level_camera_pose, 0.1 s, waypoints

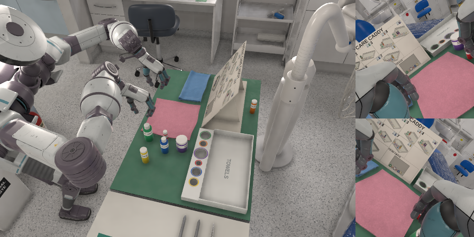R -204 871 880, 2 100 -1, 98 -2 -19, 38, tips 22 28 153, 30 87 155, 6 87 154. L -148 871 1075, 4 100 -1, -94 4 35, 39, tips 21 -29 153, 30 -88 155, 6 -88 154. Base. Camera 999, -3 73 69, 100 4 0
R449718470502600499598498481038t500500500i500500500m500500500 L463718519504600499406504535039t500500500i500500500m500500500 B500500500

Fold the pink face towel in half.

R449727470502600499598498481039 L463727519504600499406504535039
